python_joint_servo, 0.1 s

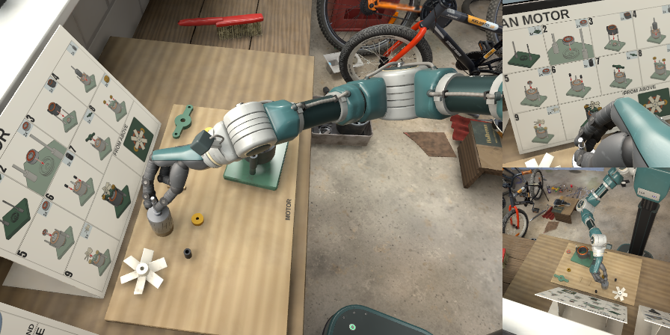R joints 44 30 -55 95 31 -50 83, 634 25 112, 14 66 -74, 98 -22 -1, 2, tips 15 38 124, 23 54 125, 6 56 125, -10 40 63, -21 39 57. Torso joints 765. Camera 365 280 721, 19 -53 -83, -93 -37 3
arm.servo_j([0.775, 0.520, -0.954, 1.659, 0.535, -0.872, 1.454])
arm.gripper.move(0.002)
arm.move_thumb(0.015, 0.038, 0.124)
arm.move_index(0.023, 0.054, 0.125)
arm.move_middle(0.006, 0.056, 0.125)
arm.move_ring(-0.010, 0.040, 0.063)
arm.move_little(-0.021, 0.039, 0.057)
torso.move(0.765)

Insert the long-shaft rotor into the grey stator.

arm.servo_j([0.775, 0.520, -0.953, 1.659, 0.536, -0.871, 1.454])
arm.gripper.move(0.000)
arm.move_thumb(0.017, 0.059, 0.116)
arm.move_index(0.021, 0.046, 0.122)
arm.move_middle(0.006, 0.046, 0.120)
arm.move_ring(-0.010, 0.040, 0.058)
arm.move_little(-0.021, 0.039, 0.053)
